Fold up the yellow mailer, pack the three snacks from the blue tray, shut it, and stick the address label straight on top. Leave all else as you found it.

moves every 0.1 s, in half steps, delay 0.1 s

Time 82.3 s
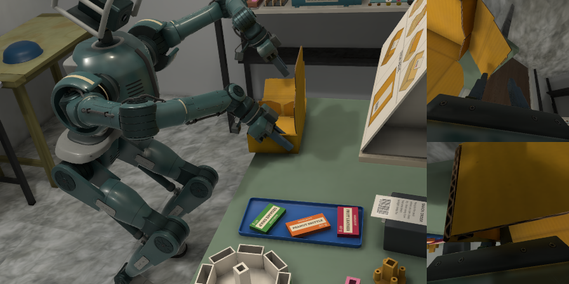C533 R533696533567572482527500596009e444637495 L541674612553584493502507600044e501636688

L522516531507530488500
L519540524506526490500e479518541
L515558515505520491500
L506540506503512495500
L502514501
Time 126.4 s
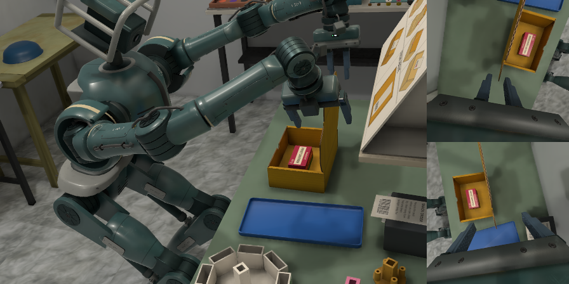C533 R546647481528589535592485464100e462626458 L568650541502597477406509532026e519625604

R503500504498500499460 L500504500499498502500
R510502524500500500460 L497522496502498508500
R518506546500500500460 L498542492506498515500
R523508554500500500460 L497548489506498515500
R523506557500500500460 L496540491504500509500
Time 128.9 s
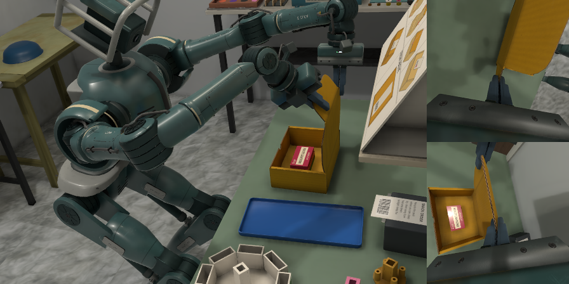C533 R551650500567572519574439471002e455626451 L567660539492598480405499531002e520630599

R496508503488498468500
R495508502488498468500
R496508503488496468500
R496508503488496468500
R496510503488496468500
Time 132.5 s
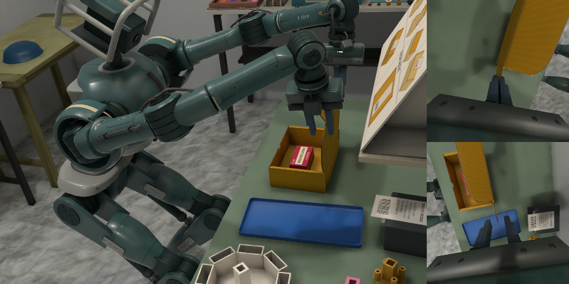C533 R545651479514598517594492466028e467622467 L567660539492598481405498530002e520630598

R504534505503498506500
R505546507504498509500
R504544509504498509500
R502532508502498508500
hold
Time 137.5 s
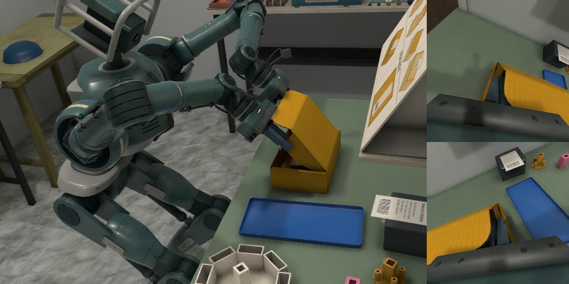C533 R529671497569566469453509412002e450608458 L545670538571566475474492404002e517623625

R492514502490496485500 L493518505495504484500
R492518502492498486500 L494518503496502482500
R492518502492498486500 L494518503498502483500
R493518501490496485500 L495518504498504483500
R495516502490496485500 L495518504498504483500e505508496
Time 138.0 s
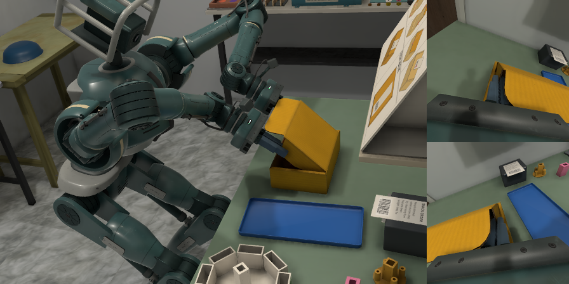C533 R527675497579551466456507410002e453610460 L543674539581551470470493405002e518626625

R495516502490496485500 L495518504498504483500
R495512502492496489500 L496514503498502487500
R497506501 L497508501
hold
hold
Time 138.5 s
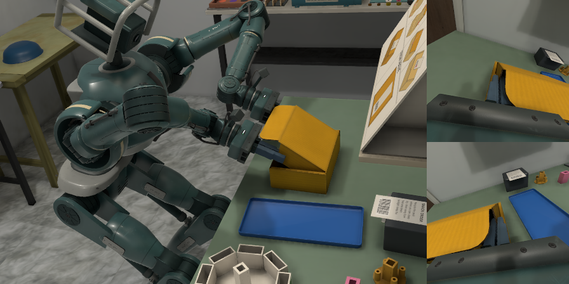C533 R526679497585538464460505409002e457613461 L542677540586538467466495406002e520629623

L500502500499500502518
hold
L503500499500500500500
hold
hold
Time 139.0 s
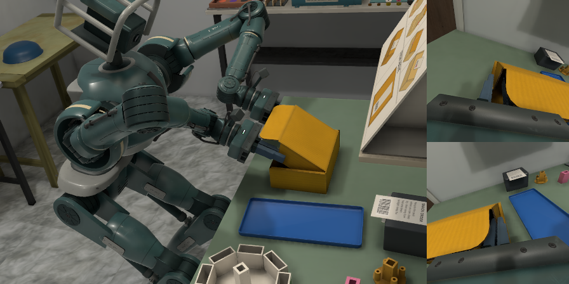C533 R526679497585539465460505409002e457613461 L542678540586539467466495406020e520630624

hold
L489496503
L471492511503502499500
L465490522505504503500
L477490533509502509500
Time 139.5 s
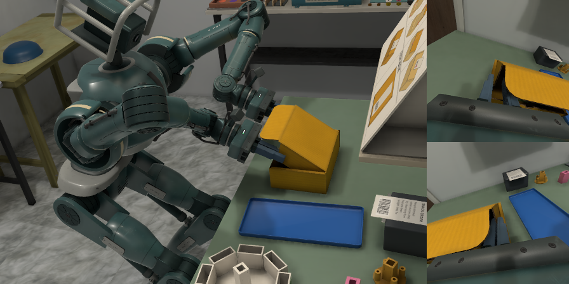C533 R526679497585539465460505409002e457613461 L539677541586539467466496406020e520629624

L496492544512502516500e479478557
L516492550514504524500
L524494555517504528500
L526494556516504529500
L520494541511502522500
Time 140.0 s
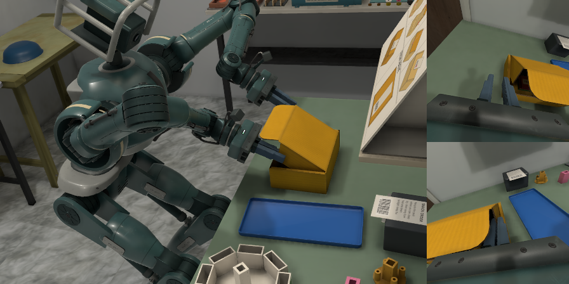C533 R526679497585539465460505408002e457613461 L539674555575559470462501407020e513625641

L508496518
L503500504501500503500
L500500500
L500500500
L517488503503504506540
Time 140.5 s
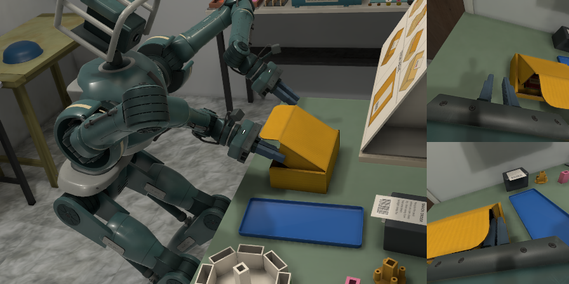C533 R526679497585539465460505408002e457613461 L541674559570566472462501408020e510626648

L545468509505512516540
L563450506504518525540
L566444496503520527540e494486499
L562446475501522526540e509482471
L552454451501522526540e526484441
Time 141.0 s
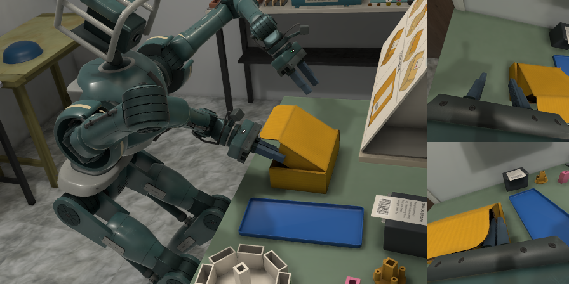C533 R525679498585539465460505408002e457613461 L555662559552578466450495414053e507624651

L538468432501522526540e532486422
L524478420499522527534
L511490415497522526500
L503504412498522524500
L496516413496522523500
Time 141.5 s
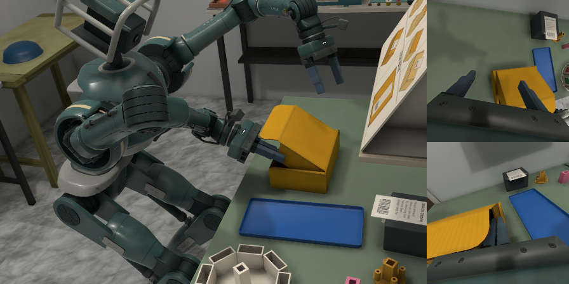C533 R525679498585539465460505408002e457613461 L562656538521588457435480427098e516622630

L491524417493522524500
L487534421493522524500
L485546425492522523500
L483556433490520522500
L481564444490520522500
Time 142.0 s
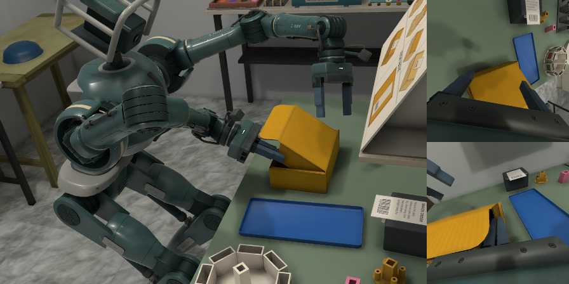C533 R525679497585539465460505408002e457613461 L559665516490586450428459444101e521631605

L485562462492516518500
L489556482495508509500
L493546496498502503500
L495542504
L496532503
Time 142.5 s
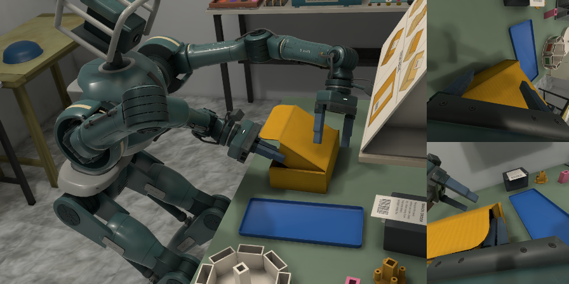C533 R525679497585539465460505408002e457613461 L556681509476582448428449453101e522642596

L497514501
hold
hold
R500502500500500500518
hold
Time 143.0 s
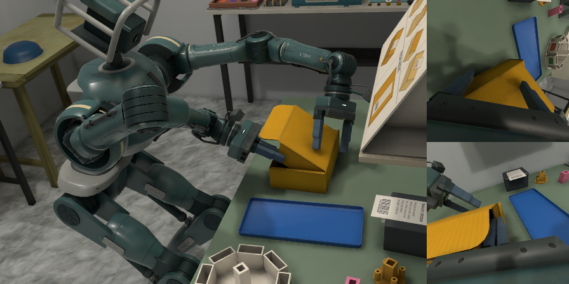C533 R525679497585539465460505408002e457613461 L555684509476582448428449453101e522644597

hold
hold
hold
hold
R497498501
R479494504e494488503
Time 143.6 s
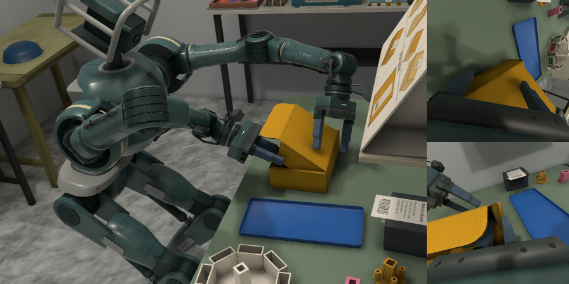C533 R525679498585539465460505408020e457613461 L555683509476582448428449453101e522644597

R459490511497498501500e490480506
R446490527498498503500e495480513
R441492540501498507500e504484525
R446490559501500510500e515480538
R459482573503500511500e520480550
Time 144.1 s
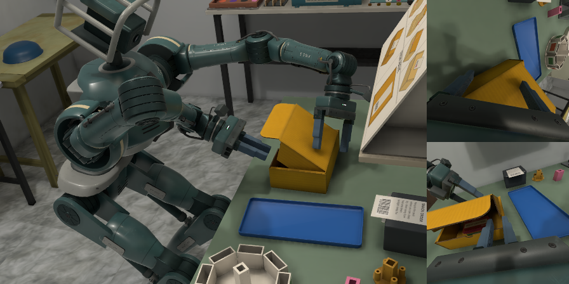C533 R514677503585541466461503408020e456609464 L555683509476582448428449453101e522644597

R490470579504500514500e516478550 L496502503
R520460580503498515500e510478547 L491500504499502497500
R533454580503496515500e508482543 L488500505
R532456573503496515500e509488542 L486500504
R519474543 L492500502
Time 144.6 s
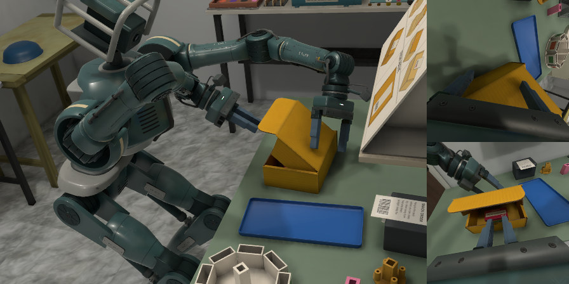C533 R513667525579553468462501407020e460603478 L553683510476582447428449454101e523644600

R507492516
hold
hold
hold
hold
R499500497
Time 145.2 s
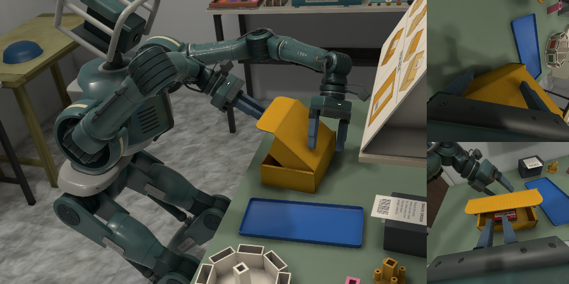C533 R516664530577556469463500407020e461602481 L552683510476582447428449453101e523644601

hold
R501500498
hold
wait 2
R496502507500504500500 L493496501502504501500
R490502513500510500500 L486490501503508504500
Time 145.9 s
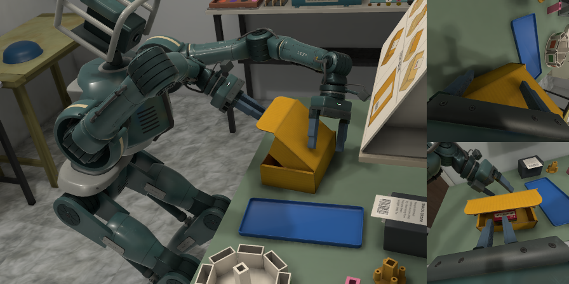C533 R516664530577556469463500407020e461602481 L552683510476582447428449454101e523644601

R488502516500512500500 L485492503501508503500
R491500516500510500500 L487500502500508500500
R494500510500506500500 L490506501499508497500
L490510501499508497500
hold
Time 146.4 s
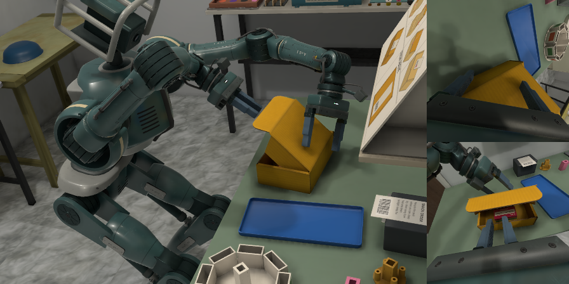C533 R514664534575556463456500410020e463602488 L549682510472582450425449458101e523644600

L497504501
hold
hold
R502490505 L499500502503496502500
R501478510 L498500503507492504500
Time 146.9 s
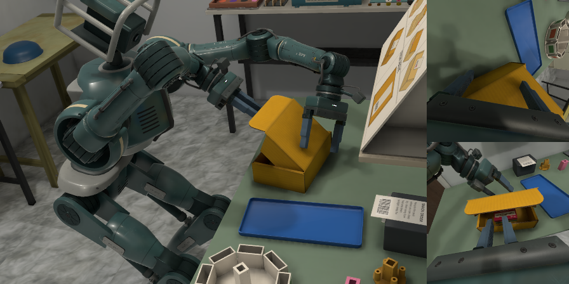C533 R514664534574556463455500411020e463602488 L548683511471582450424449460101e523644601

R506476510500502500500 L497500505509492505500
R511480509500504500500 L497500505509492505500
R518486508500508500500 L497502505510492506500
R522492506500510500500 L497502505509492505500
R515498502 L501502503505494503500
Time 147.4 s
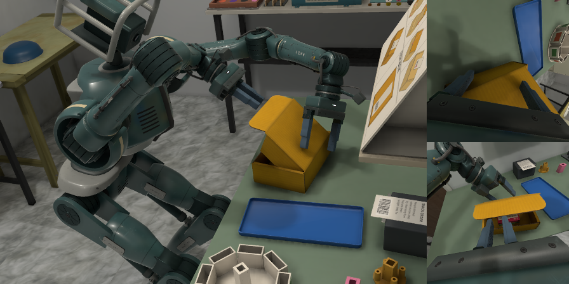C533 R516659536573556461452500412020e463601490 L547683512471584455430449450101e523642600

hold
hold
hold
hold
hold
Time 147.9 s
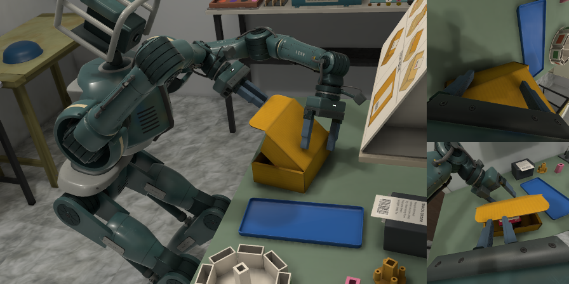C533 R518659536572556459450500413020e463601492 L547684512471585456432449447101e522642600

R507504495500502500500
R514508492 L499500502
R507518495
R501526498 L497502501500502500500
R497530501 L497504501500506500500
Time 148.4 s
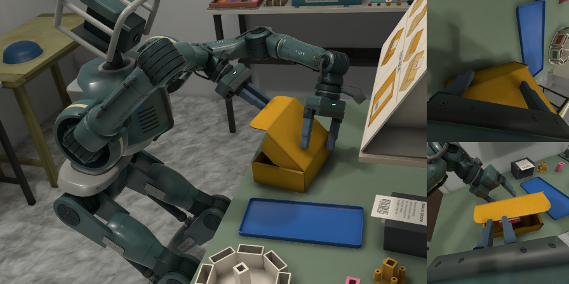C533 R519661536572556458449500414019e464602491 L547683512471585455432449447101e523642600

R497532501 L496502503498506499500
R498534499 L496502503497506496500
R498534499e508508511 L498502503497508496500
R502532497 L496502503497508498500
R505532496 L496502503495508497500
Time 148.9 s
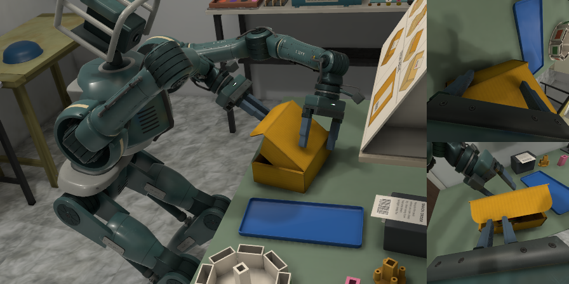C533 R519670536572556458449500414019e467605494 L547683513470584455428449453101e523643601

R507532495 L496502503496510495500
R510530494 L498502503496508495500
R511526492 L498502503495508497500
R511524492 L498502503495508497500
R514520492 L496502503497508496500
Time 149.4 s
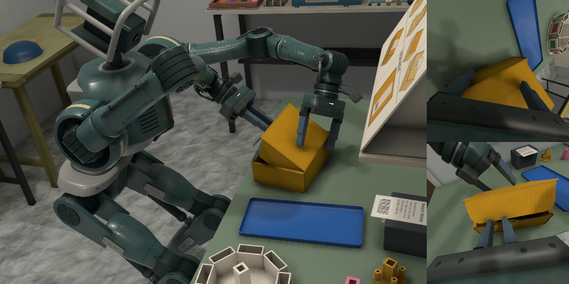C533 R520678535572556458449500414019e470609495 L546683514469582453424449461101e523644603

R514516492 L498502503497506496500
R514510492 L498502503498504499500
R514506492 L499502502
hold
R506502497
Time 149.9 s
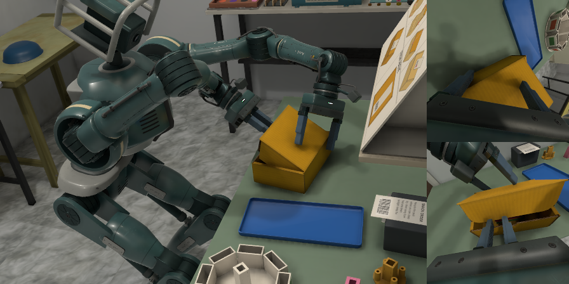C533 R523681533572556458449500414019e471611494 L546683514468582452422449464101e523644604

R504500497
hold
hold
R504500497 L497504501499504497500
R506502497500502500500 L496506500498508495500
R506504497 L495508502501510494500
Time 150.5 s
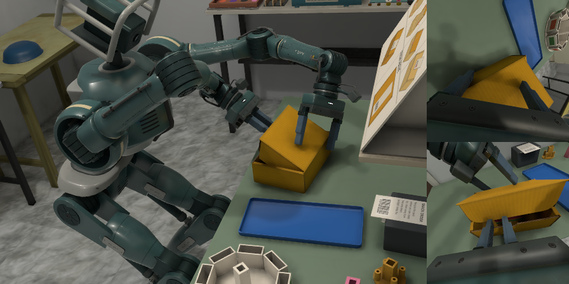C533 R523681533571556458449500414019e471611494 L546683514468582452422449465101e523644604

R504504497 L495510502504508493500
R504506497 L495510502507508492500
R504506497 L496512503507508492500
R502504497 L496512503507506492500
R501502498 L496512503507506492500
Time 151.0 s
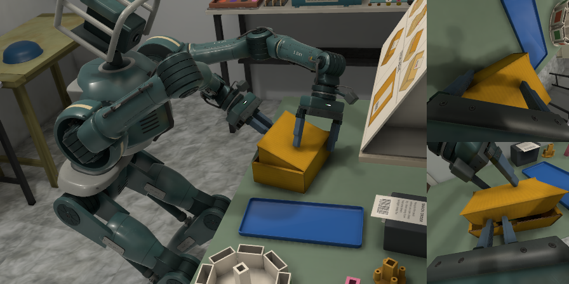C533 R524683533571556457449500414019e472612495 L545685514470585456417455469101e523644603

R500500500 L496514503506506494500e498490495
R499500502 L496514503506506494500
R500500500 L496510503505504496500
L496510503
hold
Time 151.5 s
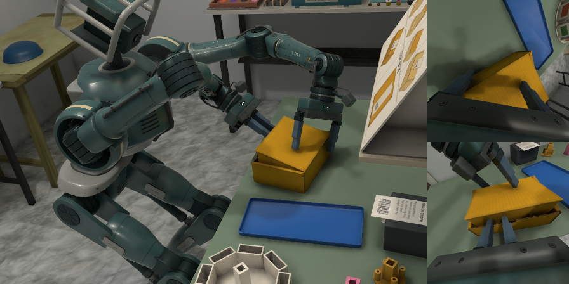C533 R522683534571556457449500414019e472613495 L545686514473587459414459469101e523642602

hold
R503498499 L497512501504504497500
R499496502 L497516501506506497500
R488492505 L500518500507506495500
R475486507 L500520500508504493500
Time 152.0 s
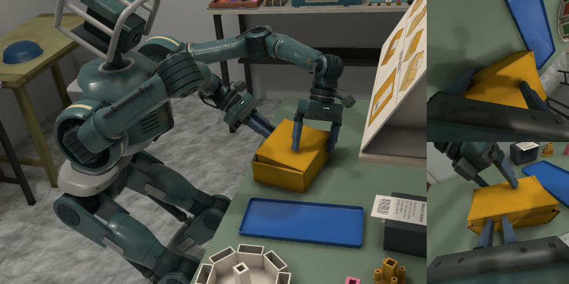C533 R522683534571556457448500414019e472613495 L545687515473588461414460470101e523642601

R465472497 L502518501507502492500
R465460485 L503518499507500492500
R477472487
Re492488498 L503514499504500497500
hold
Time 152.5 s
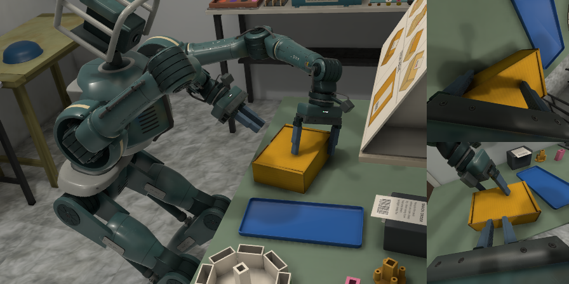C533 R514676533571556458449500414020e468608492 L545689515475591466412464469101e522641600

hold
hold
R508478482488492505504 L513478510
R515458460476482510500 L521446521501502494500
R516454447474478510500 L520432522495510493500
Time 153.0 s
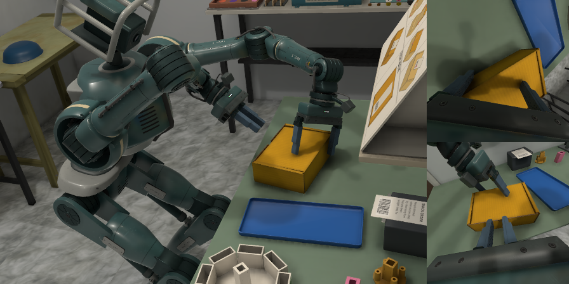C533 R515674531571555457451496413021e467606491 L546688516475591467412464469101e522641599

R519460442474478510500 L512448523491518491500
R523468439474480510500 L507468520488524489500
R524474438474480510500 L501482519486530488500
R524478438474480510500 L498492515485532489500
R524482440474480510500 L497496514485532489500
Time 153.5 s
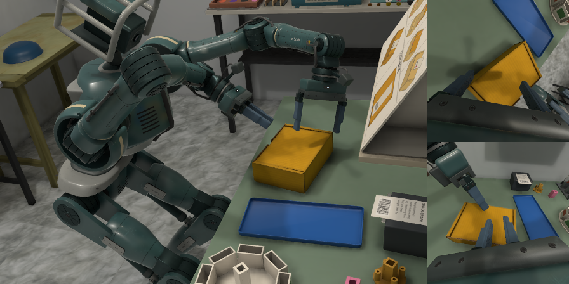C533 R520664515574553459471469409024e456600476 L549675522477590463405471490101e522637605

R524486440474480510500e466494463 L497496514485532489500
R525488439472482509500 L497496517486532488500
R529492436471482511500 L496494516485532487500
R532496435471480511500 L497494514484530488500
R532498435472480509500 L498496515485530489500
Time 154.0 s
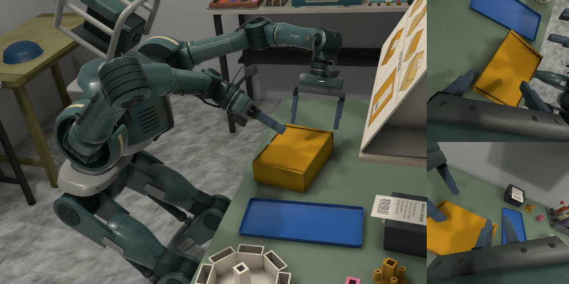C533 R527660498577550459492445417024e448600465 L548674526475587458404483523101e523639613

R532500435472482509500 L498496515485532489500
R532504438474482510500e486524464 L497496514485532489500
R534506439472482509500e491540454 L497496514488530489500
R536510440472482509500e497544457 L498498508492518493500
R536512444472482509500e497540464
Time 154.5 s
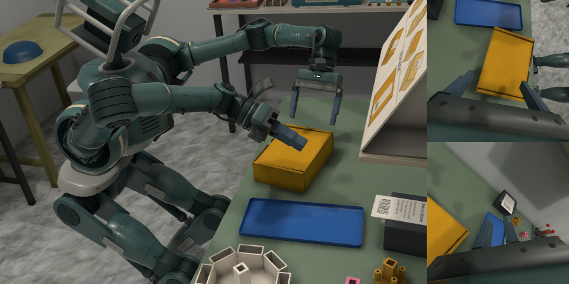C533 R537661480579547461513425435024e443606455 L547673530471584454414499551101e523642617

R536516444472482509500e499538469 L500500500
R538520444470482508500e501540473
R539524446470482508500e506540478
R538526448472482509500e506540481
R542530450472484509500e512538486
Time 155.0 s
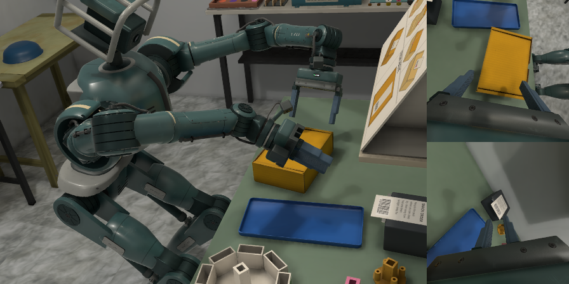C533 R546666466581544462528413459024e444617447 L547672530470583453415500553101e523643618

R544538454475486507500e521534496
R545544465484490505500e528530504
R539544476492496502500e527538501
R523526488497498501500
R506508497
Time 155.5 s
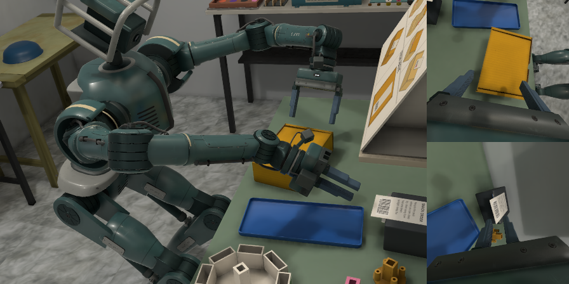C533 R559677453583542463539409482024e449627445 L547672530471583453415500553101e523642618

hold
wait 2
R500500500
R503502499
R523514492500502500500
R542526487500504500500
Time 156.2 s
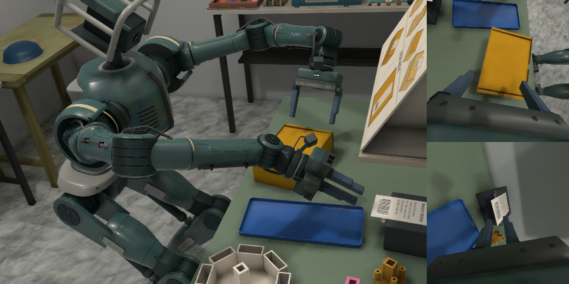C533 R560678452583542463539409483024e450628445 L547672530470583453415500553101e523642618

R546524484
R538514485
R522506489
hold
hold
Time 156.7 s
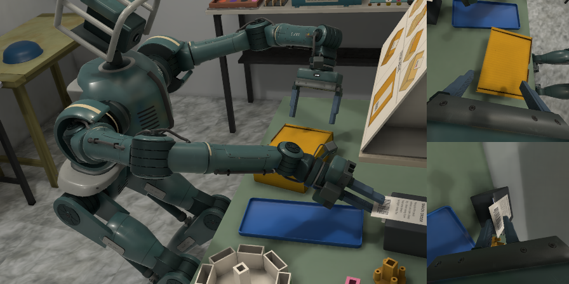C533 R569683448582542461538409482024e458633450 L547672530470583453415500553101e523642618

hold
R500500500500500500476
hold
hold
hold
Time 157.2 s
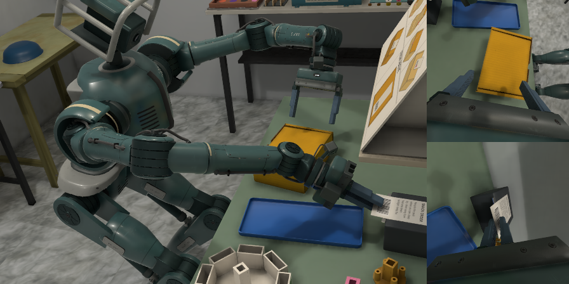C533 R569683448582542462538409482006e457633449 L547672530470583453415500553101e523642618

hold
hold
hold
hold
R496488503 L500500500500500500460
R495464502 L500500500500500500460
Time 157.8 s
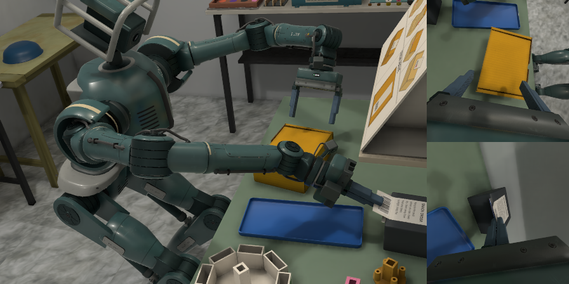C533 R570682448583541461537409483000e457633449 L547672530471583453415500553101e523642618

R491438504e486458504 L500498500500500500460
R487428507e481452505 L500500500500500500460
R481430521 L500500500500500500460
R471432536 L500500500500500500463
R460444560
